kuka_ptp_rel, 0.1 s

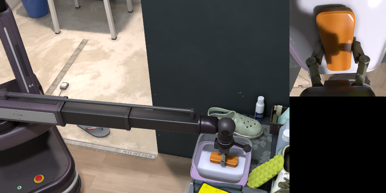R joints -49 266 262 0 -90 7, 705 765 51, 0 0 -100, 68 -73 0, 45. Torso joints 166. Camera 1630 53 1463, -69 29 -67, 46 88 -9

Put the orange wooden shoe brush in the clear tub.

GRIP(35.4)
